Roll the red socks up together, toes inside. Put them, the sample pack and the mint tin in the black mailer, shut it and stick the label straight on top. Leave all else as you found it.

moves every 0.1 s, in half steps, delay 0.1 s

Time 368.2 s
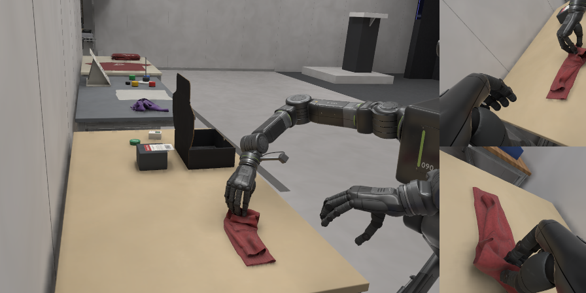C518 R526637521495599484470483406004t516532626i522550625m504551626r487548622l472549609e579577615 L572601437465592518582540458060t515491624i521415626m504416625r488415621l473414610e672606397

R505470455547470490500i498483492m500489494
R506478450549470492500m499489495
R507486446550468496500
R507492444550468498500e450476379
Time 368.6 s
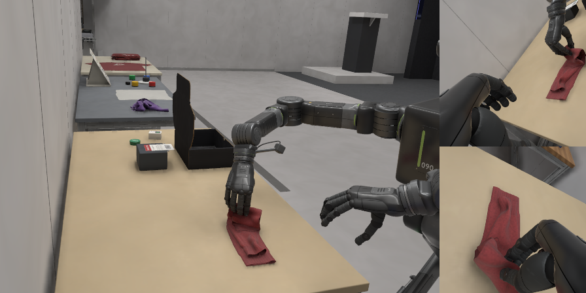C518 R526633514502599515490515402004t517534625i521553626m503551626r487548622l472549609e568575599 L572601437465592518582540458060t515491624i521415626m504416625r488415621l473414610e672606397

R509496446549468500500e459474377
R510502448549470504500
R510508452548468506500
R511518456544466507500
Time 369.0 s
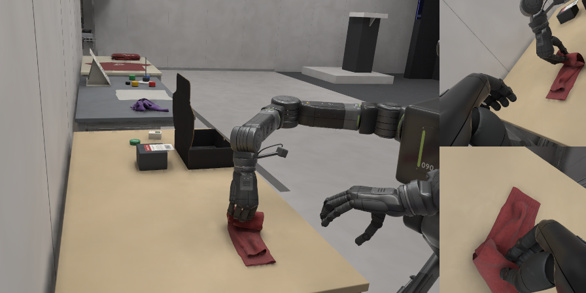C518 R527632505495589546509546412003t517534625i521553626m502551626r487547622l472549609e559571576 L572601437465592518582540458060t515491624i521415626m504416625r488415621l473414610e672606397

R510522464536462508500
R510524474528466508500t502534485
R507520483517472505500
R505512493509484503500
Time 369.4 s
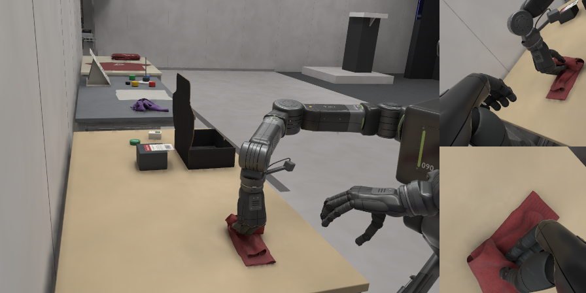C518 R528636499479576562525565428002t518535625i521554626m502550626r487547621l472549609e558571557 L572601436465592518582540458060t515491624i521415626m504416625r488415621l473414610e672606397

Rt501534485
Ri498479491m503489494
hold
hold
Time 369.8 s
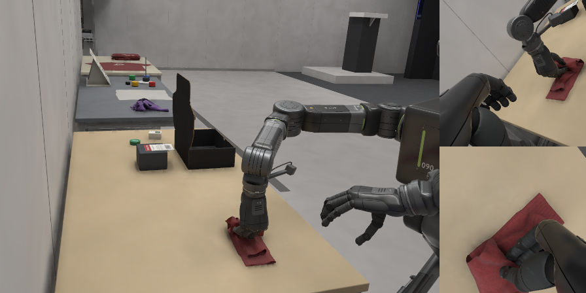C518 R528637498475574562528567431001t518537625i521555627m504551626r487547621l472549609e558572554 L572601437465592518582540458060t515491624i521415626m504416625r488415621l473414610e672606397

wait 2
R502496500t500528488i499482493m500493496r500503501l499503501
Rt498506497i501501499m499509500r499515502l497513503
R502494498t497483499i502521499m499527501r499529502l499530501
R503492495t498473500i503527500m500528500r500529500l501531499
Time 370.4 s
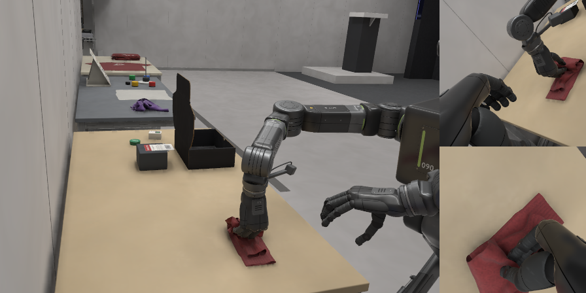C518 R528637498475574562528567431003t517537625i518556627m504554627r487552622l471554610e558571554 L572601436465592518582540458060t515491624i521415626m504416625r488415621l473414610e672606397

R503490493t498470500i501522499m500518499r501517499
R505488493t499485500i500512499m500510498r501508498l502510498
R506482489t500496500i500504499r501506499
R510476486498500498500t500501500m500503499
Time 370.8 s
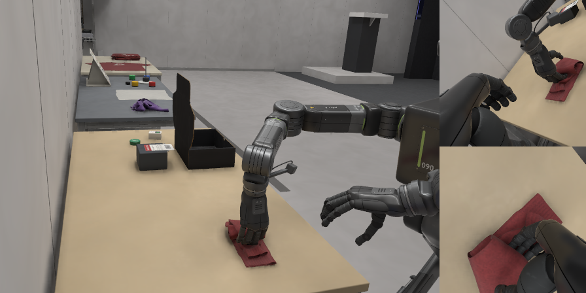C518 R528636497475574562528567431059t515509624i521583626m504582626r487580622l472585609e558571553 L572601436465592518582540458060t515491624i521415626m504416625r488415621l473414610e672606397

R508464487487502496500
R505458493472504492500e496486535
R499460508458508489500
R494468523447508484500
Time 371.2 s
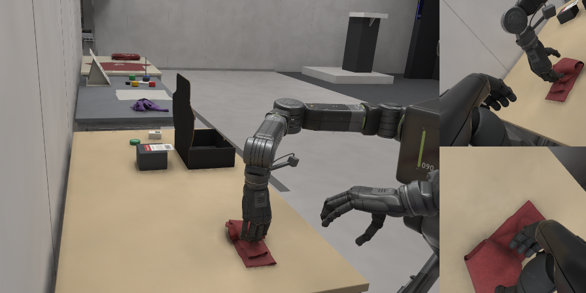C518 R530630494479582553529558424059t515510624i521584626m504584625r488584622l472586609e558568559 L572601436465592518582540458060t515491624i521415626m504416625r488415621l473414610e672606397

R488480538442510483500
R485490547440510481500
R486496551440510481500
R486498549440510481500
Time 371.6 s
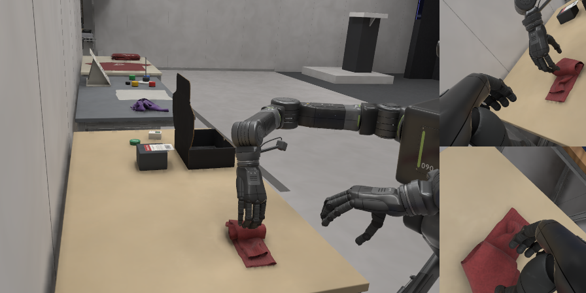C518 R528627498489596524528526408059t515510624i521584626m504584625r488584622l472586609e559573576 L572601437465592518582540458060t515491624i521415626m504416625r488415621l473414610e672606397

R484500549440510481500e535536589
R485504547442508483500
R485518545447508484500
R490534540453508485500
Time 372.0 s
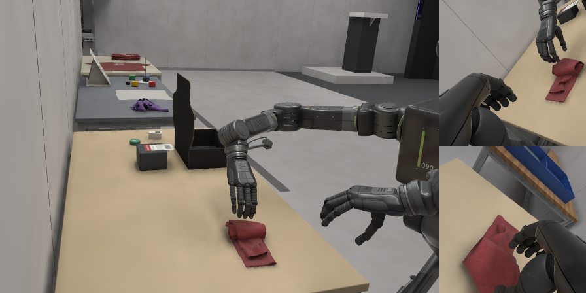C518 R525627507502598481523481404059t515510624i521584626m504584625r488584622l472586609e567582597 L572601437465592518582540458060t515491624i521415626m504416625r488415621l473414610e672606397

R493540532464506488500
R495532521474504492500
R499518508487502496500
hold
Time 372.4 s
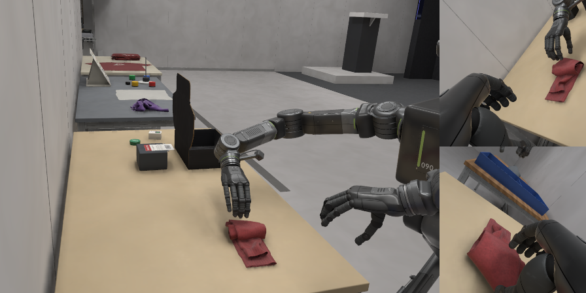C518 R523633512508591460517460410059t515510624i521584626m504584625r488584622l472586609e571588601 L572601437465592518582540458060t515491624i521415626m504416625r488415621l473414610e672606397

hold
hold
R502498500
hold
R502502498t500505500i500496500m500495500r500495500l500495500
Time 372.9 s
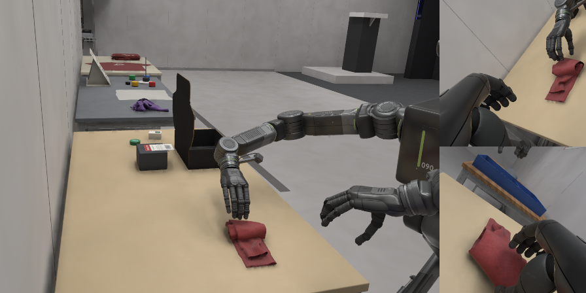C518 R523635512508591459516458411059t515510624i521584626m504584625r488584622l472586609e571589601 L572601437465592518582540458060t515491624i521415626m504416625r488415621l473414610e672606397

R505510493
R506520489t500505500i500495500m500495500r500495500l500495500
R506528485t500504500i500495500m500495500r500495500l500495500
R504528485t500504500i500495500m500495500r500495500l500495500
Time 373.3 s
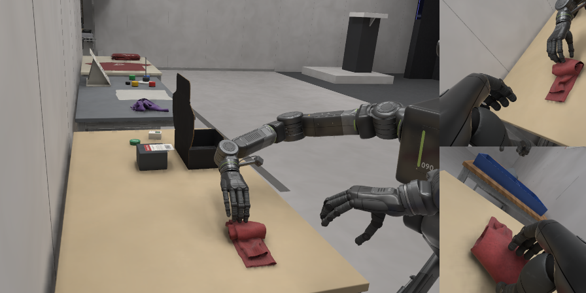C518 R524637511508591459517458411049t515515625i521579626m504578625r488579622l472580609e571590600 L572601437465592518582540458060t515491624i521415626m504416625r488415621l473414610e672606397

R504520487t500504500i500494500m500495500r500495500l500495500
Rt500504500i500494500m500495500r500495500l500495500
R503500495t500504500i500494500m500495500r500494500l500495500
R503500495t500504500i500494500m500495500r500494500l500495500
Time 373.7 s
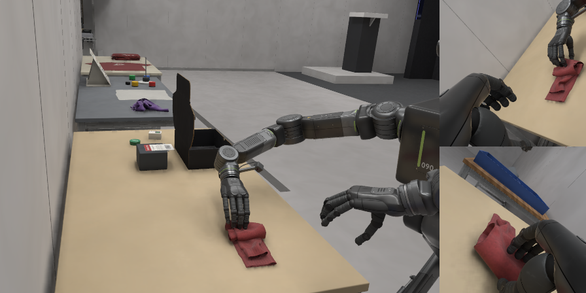C518 R524641509508591459517458411037t515520624i521572626m504572625r488572622l472573609e570592598 L572601437465592518582540458060t515491624i521415626m504416625r488415621l473414610e672606397

R503500495t500505500i500494500m500495500r500494500l500495500
Rt500505500i500493500m500495500r500494500l500495500
R504500497t500505500i500493500m500495500r500494500l500495500
R503498495t500505500i500492499m500495500r500494500l500495500
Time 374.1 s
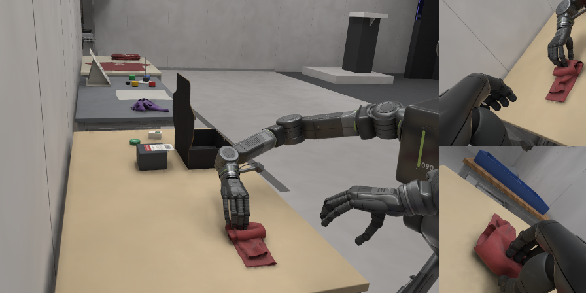C518 R524641508508591459517458411026t515525625i521566626m504566625r488564622l472567609e570592598 L572601437465592518582540458060t515491624i521415626m504416625r488415621l473414610e672606397

Rt500506500i500492499m500495500r500494500l500495500
R503500495t500506500i500492499m500495500r500494500l500495500
Rt500506500i500493500m500495500r500494500l500495500
R504500497t500506500i500493500m500494500r500494500l501495500
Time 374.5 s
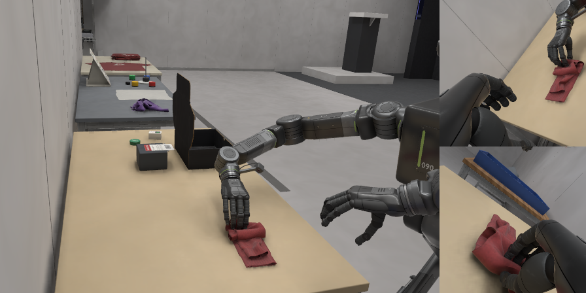C518 R524641507508591459517458411015t515530625i521559626m504560626r488557622l472561609e570592597 L572601437465592518582540458060t515491624i521415626m504416625r488415621l473414610e672606397

R502500498t500507500i500492499m500494500r500494499l501495500
R502502498t500508499i500490498m500493499r500494499l500495500
R501502496t500505499i499495499m500493499r500495500l500495500
R503502495m500492499l500495500
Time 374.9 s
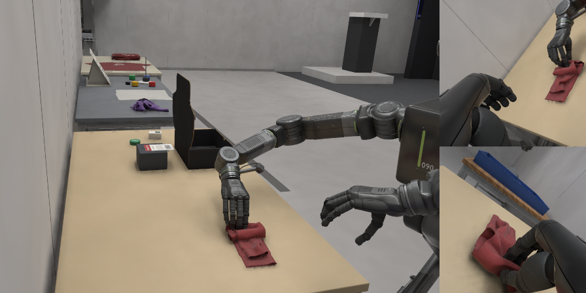C518 R524641507508591458517458411009t515532626i522555627m504556626r488550622l472554609e570592597 L572601437465592518582540458060t515491624i521415626m504416625r488415621l473414610e672606397

Rt500512497i499491497m501496498l500495500
R505496493509500503500t502524492i499485494m501494496e493484497
R506486487523500504500t503535486i498480492m501492495
R509472478538498508500t504537484i497479491m501490495
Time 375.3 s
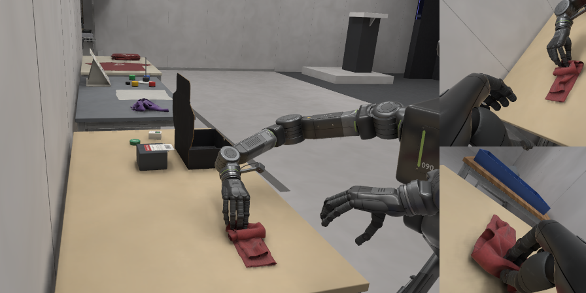C518 R525640506507593464517463409005t515534625i522554627m504554626r488548622l472549609e569590596 L572601437465592518582540458060t515491624i521415626m504416625r488415621l473414610e672606397

R513462469548498508500
R518458461555498511500
R518460452557498513500
R521466444557496513500
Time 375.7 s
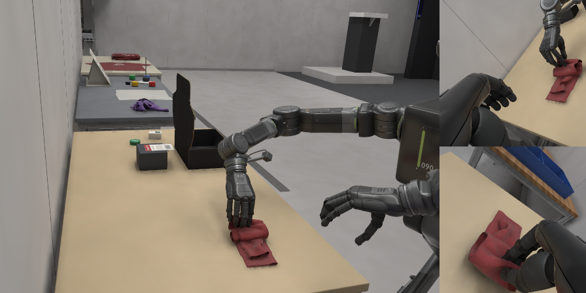C518 R527634500501600497520497402004t516534626i524552626m505554626r488548622l472548609e563580587 L572601437465592518582540458060t515491624i521415626m504416625r488415621l473414610e672606397

R522476438557498513500e468446390
R524486435557498513500e473448373
R524494435557498513500
R524506439557498513500
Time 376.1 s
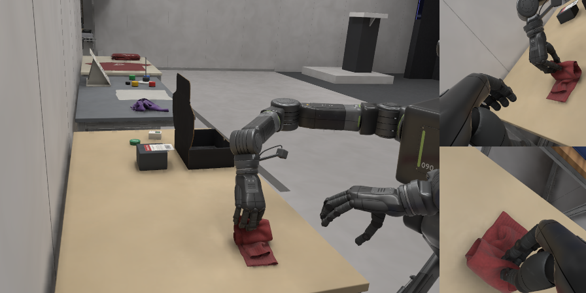C518 R530631490493594534520534408004t516534626i524552626m505553626r488548622l472548609e558570565 L572601437465592518582540458060t515491624i521415626m504416625r488415621l473414610e672606397

R523516443555498513500
R520524452549496512500
R516526463538496510500
R511522478523498506500
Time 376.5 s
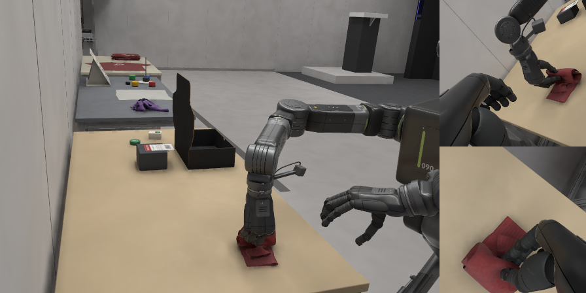C518 R533634482487579560518561423004t516534626i524552626m505553626r488548622l472548609e559569545 L572601436465592518582540458060t515491624i521415626m504416625r488415621l473414610e672606397

R507512491511498504500
hold
hold
hold
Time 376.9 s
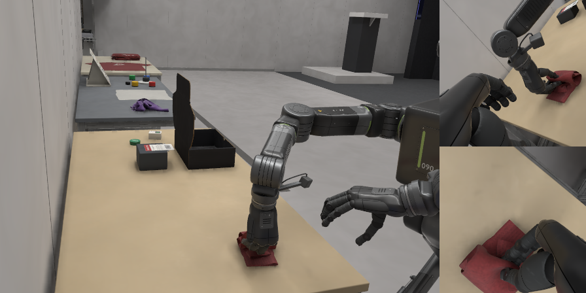C518 R534636480484574565517567428004t516534626i524552626m505553626r488548622l472548609e561570536 L572601437465592518582540458060t515491624i521415626m504416625r488415621l473414610e672606397

Rl500501500
R502496500t502522491i497493497m499500498r499508501l498508502
R502494498t500495499i498513501m499514500r499523502l497522503
R502492498t499478499i498527500m499526500r499532501l500534500
R503492495t500472500i499527499m500522500r500527498
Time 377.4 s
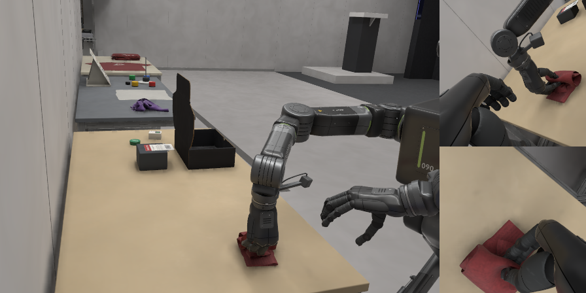C518 R534636479484574565518567428012t515533624i522559627m504562625r486563624l469564612e561570536 L572601436465592518582540458060t515491624i521415626m504416625r488415621l473414610e672606397

R503490493t500478499i498517498m500514499r501515497
R504484489t500491499i499510498m500508499r501507498l502506498
R506476487496500499500t500499500i500504500m500505500l501503499
R506464487486502498500r500501500
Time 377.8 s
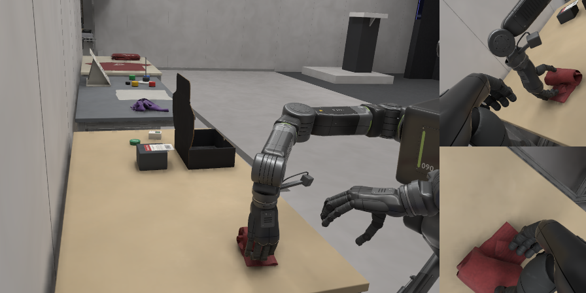C518 R534634478484574565518567428058t515508624i520582625m504581625r487584621l472585610e562569534 L572601436465592518582540458060t515491624i521415626m504416625r488415621l473414610e672606397

R505456493473504496500e488480540
R501456508458506493500e479486581
R500464522448506490500e478500615
R498480537441506487500e482522637
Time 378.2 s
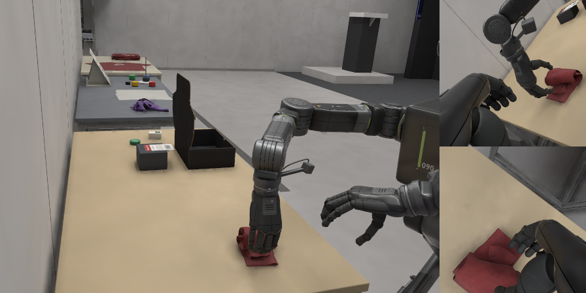C518 R535627475487584553518555418060t515509625i521584626m504584625r487585621l472587609e560566542 L573601436465592519582540458060t515491624i521415626m504416625r488415621l473414610e672606397

R497488545437506488500e494534645
R498496549437508488500e505544643
R498498549440508490500
R498500547440508490500
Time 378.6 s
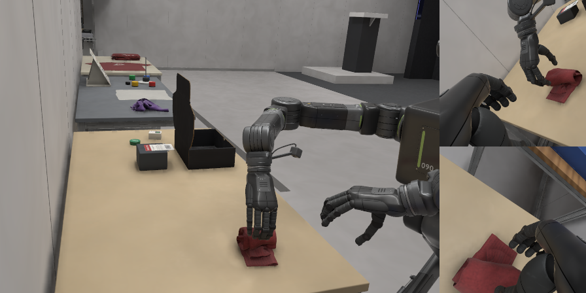C518 R535625482495599516517517403060t515509625i521584626m504584625r487585621l472587609e558571569 L572601437465592518582540458060t515491624i521415626m504416625r488415621l473414610e672606397

R499504545441506489500
R499518543443506489500
R500534538450506490500
R501540530460504492500
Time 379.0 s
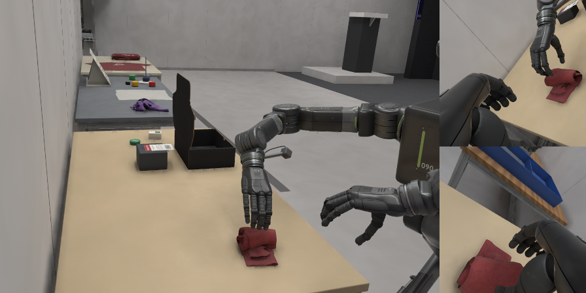C518 R535627489502596473511473404060t515509625i521584626m504584625r487585621l472587609e566584594 L572601437465592518582540458060t515491624i521415626m504416625r488415621l473414610e672606397

R501534520473504494500
R501520508486502498500
hold
hold
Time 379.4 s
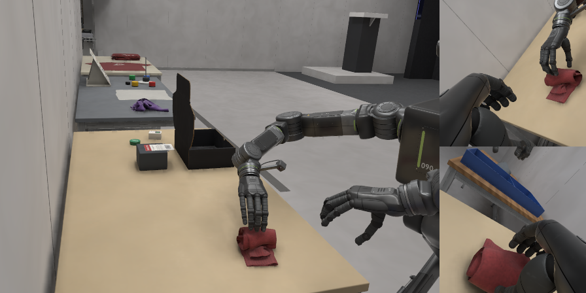C518 R534633493504591458508458410060t515509625i521584626m504584625r487585621l472587609e570590598 L572601437465592518582540458060t515491624i521415626m504416625r488415621l473414610e672606397

R504498499
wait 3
R504496499
hold
hold
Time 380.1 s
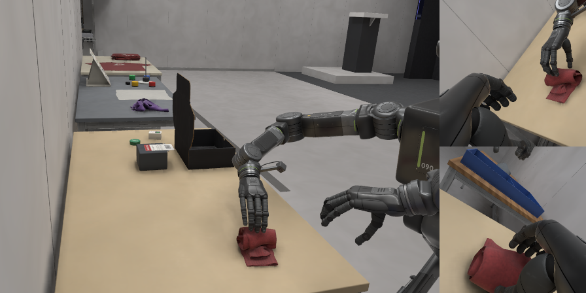C518 R535633492504591458508458410060t515509625i521584626m504584625r487585621l472587609e570590598 L572601437465592518582540458060t515491624i521415626m504416625r488415621l473414610e672606397

hold
R503506504t500502500i500499500m500497500r500497500l500497500
R503514508t500504500i500496500m500495500r500495500l500495500
R501528508t500504500m500495500r500495500l500495500
R501534506t500504500i500496500m500495500r500495500l500495500e501510496
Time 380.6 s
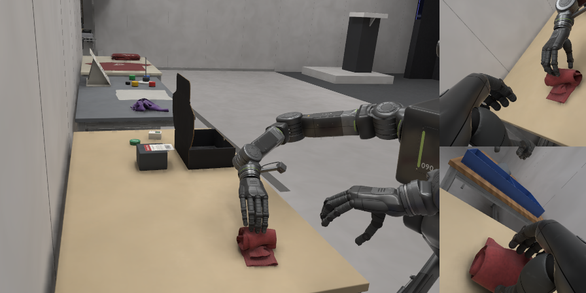C518 R535634493504591458508458410056t515511625i521583626m504582625r487582621l472583609e570590599 L572601437465592518582540458060t515491624i521415626m504416625r488415621l473414610e672606397

R502532502t500504500i500495500m500495500r500495500l500495500
R502522500t500504500i500494500m500495500r500495500l500495500
R504512497t500504500i500494500m500495500r500495500l500495500
Rt500504500i500493500m500495500r500495500l500495500
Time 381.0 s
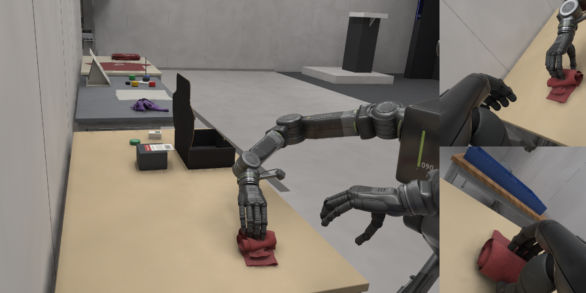C518 R535641493504591458508458410044t515516625i521576626m504575625r487575621l472576609e570592598 L572601437465592518582540458060t515491624i521415626m504416625r488415621l473414610e672606397

R502500498t500504500i500493500m500495500r500495500l500495500
R502500498t500505500i500492499m500495500r500495500l500495500
R501500496t500505500i500492499m500495500r500495500l500495500
Rt500505500i500492500m500495500r500495500l500495500
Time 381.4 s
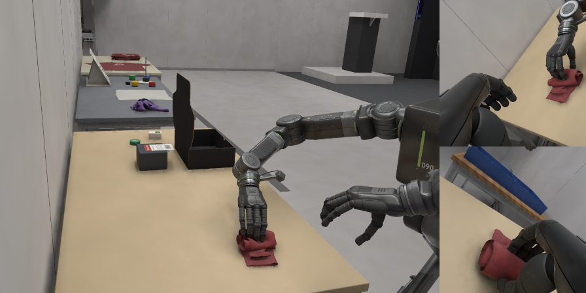C518 R535641493504591458508458410034t515520625i521570626m504569625r487570621l472571609e570593597 L572601437465592518582540458060t515491624i521415626m504416625r488415621l473414610e672606397

R504500497t500506500i500494500m500495500r500495500l501495500
Rt500506500i500493500m500495500r500495500l501495500
R504500497t500507500i500491499m500494500r500495500l500495500
R501500496t500507500i500491499m500494500r500495500l500495500
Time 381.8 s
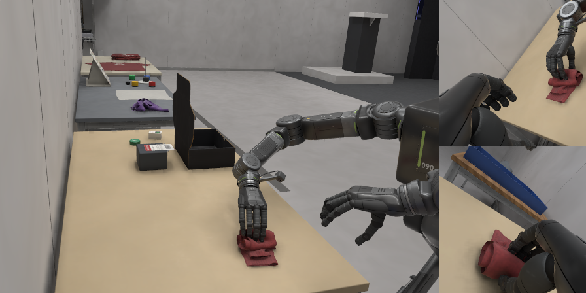C518 R535641493504591458508458410024t515525625i521565626m504564626r487564622l473564609e570593597 L572601437465592518582540458060t515491624i521415626m504416625r488415621l473414610e672606397

Rt500508499i500494498m500494499r500495500l500495500
R502502498t500504499i499496499m500493499r500495500l500495500
R504504497m500493499r500494500l500495500
R503504495r500494500l500495500
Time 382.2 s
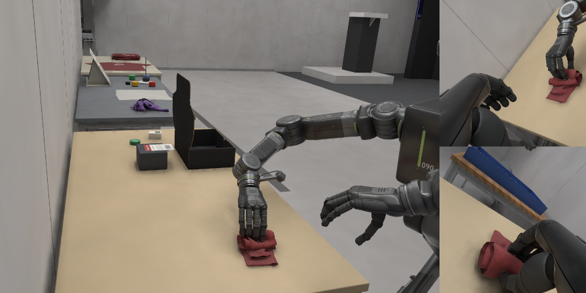C518 R535641492504591458508458410017t515528625i522561626m504559626r487558622l472558609e570593597 L572601437465592518582540458060t515491624i521415626m504416625r488415621l473414610e672606397

Rt500505499i500495499m501498499r500494499
Rt501517496i500490497m501496498
R503502495502500500500t502528491i499484494m501493496
R503500493506500499500t503534486i499481492m500490495
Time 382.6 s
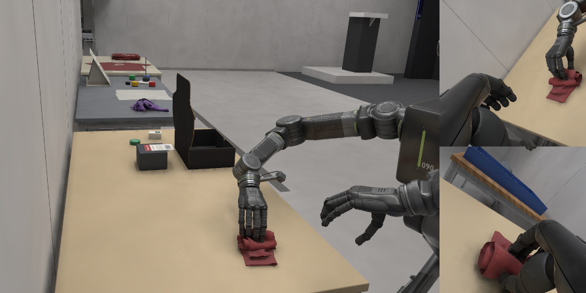C518 R535641492504591458508458410015t516528625i521560626m504557626r487553622l472553609e570593596 L572601437465592518582540458060t515491624i521415626m504416625r488415621l473414610e672606397

R504488489518498501500t503531487l500499500
R505476483531496503500
R508462472545494505500r501496499
R508458464554496505500t502531487i497481493m501490496l500499500
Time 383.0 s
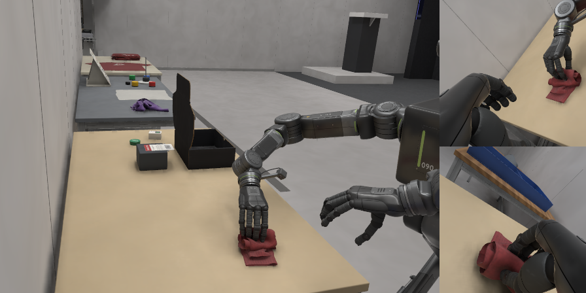C518 R535638490504595470510470405010t516532624i522558626m503556625r487553622l472552609e565586591 L572601437465592518582540458060t515491624i521415626m504416625r488415621l473414610e672606397

R509458456558496509500e458428406
R510464450558496509500e466432390
R511472443556496509500t503532486i501481492m502491496r500497499l500499500e473438371
R513482441556496509500i501481492m502491496r500497500
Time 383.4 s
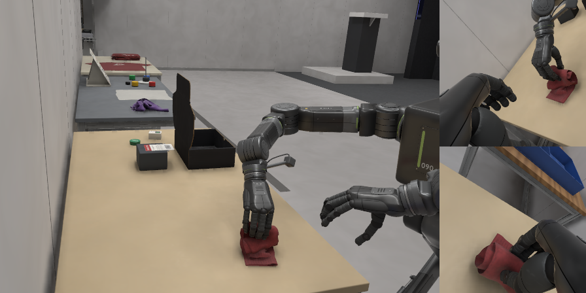C518 R536633484500600503514503401010t516531625i519558626m503554625r487551622l472551609e560576577 L572601437465592518582540458060t515491624i521415626m504416625r488415621l473414610e672606397

R513494441557494511500t503533486
R513500441557494511500
R513512445555494511500
R514520449553494512500r501498499l501499500
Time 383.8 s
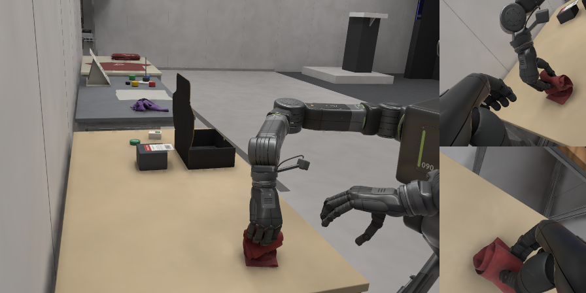C518 R538631474494592539515539409009t517531625i519556626m504554625r487550623l472551609e558569550 L572601436465592518582540458060t515491624i521415626m504416625r488415621l473414610e672606397

R512526460544494509500
R510526472532494507500
R504518487517496503500i501482493
hold
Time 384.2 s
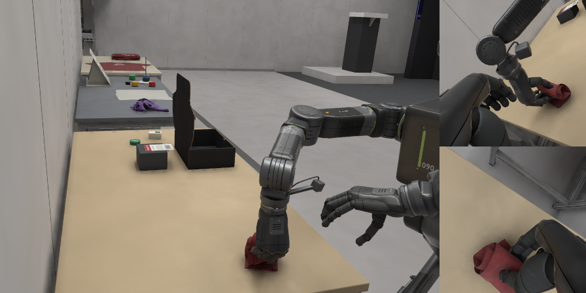C518 R539635466487576564515565425009t517531625i519556625m504553625r487550622l473550609e566570525 L573601436465592518582540458060t515491624i521415626m504416625r488415621l473414610e672606397

hold
Rm500491496
Rr500498499
hold
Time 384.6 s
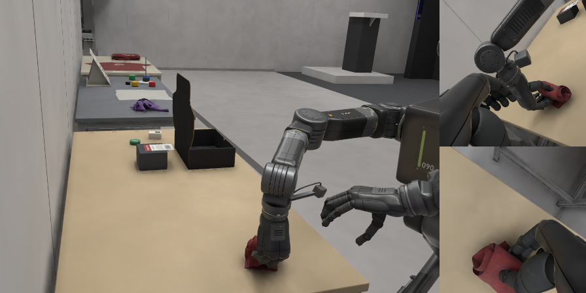C518 R539636466486574565516567427009t517531625i520556626m504553625r487550622l473550609e567570522 L573601436465592518582540458060t515491624i521415626m504416625r488415621l473414610e672606397

Rt502534486i500482492
R501498504
hold
Ri500482493r500498500l500499500
hold
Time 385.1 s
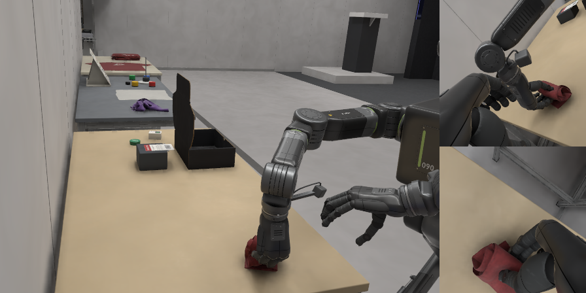C518 R539636466486574565516567427008t517531625i520556626m504553625r487549622l473550609e567570522 L573601436465592518582540458060t515491624i521415626m504416625r488415621l473414610e672606397

hold
Rt501535485i498481492m501491496
hold
Rt500529490i500487495m500496498r500503501l498504501
Rt498503500i503510502m499518503r498522504l494521503
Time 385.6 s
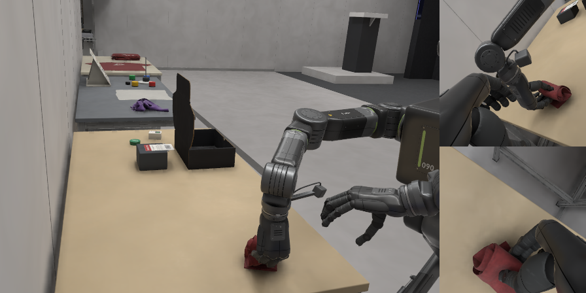C518 R539636466486574565516567427008t517531625i518555626m504552625r487549622l473549609e567570522 L572601436465592518582540458060t515491624i521415626m504416625r488415621l473414610e672606397

Rt498473502i503532503m500542503r498545502l497544498
Rt498461499i500538500m501544500r498546498l500542495
Rt500462497i500533497m501531497r502531496
Rt500480496i500519496m500514497r503514496l502513495
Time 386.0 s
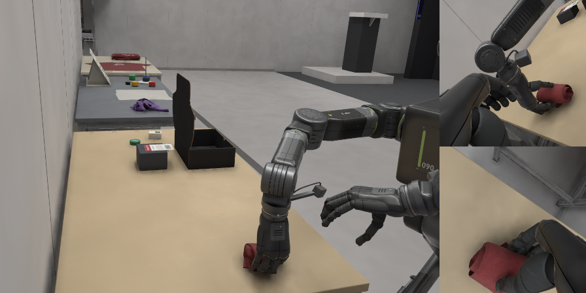C518 R539636466486574566516567427075t515502627i521589628m504595628r484595624l469593608e567570522 L572601436465592518582540458060t515491624i521415626m504416625r488415621l473414610e672606397

Rt500493498m500507498r503505498l503507496
Rm500506499
R502500500i500506498r500501500
R502498498i500506498
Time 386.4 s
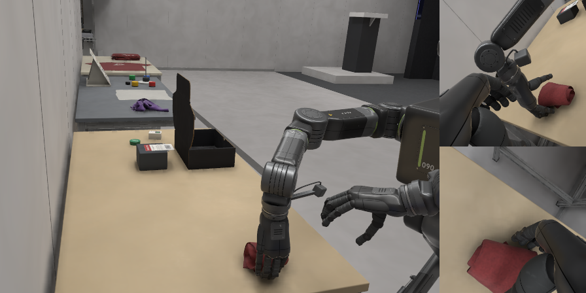C518 R539635466486574565516567427095t515490624i521600626m504601625r488603622l472599605e567570522 L573601436465592518582540458060t515491624i521415626m504416625r488415621l473414610e672606397

R504496497i500506498m500505499
R503494495i500506498
R503490493
R504484489
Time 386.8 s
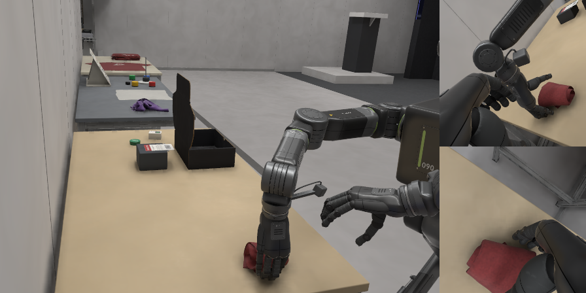C518 R539635465486574565516567427096t515490624i521604625m504604625r487604622l473599605e567570521 L572601436465592518582540458060t515491624i521415626m504416625r488415621l473414610e672606397

R506474487i500499500m500499500
R506460485i500497501m500497501
R504448487496500501500i500497501
R503438493494500499500e500464502
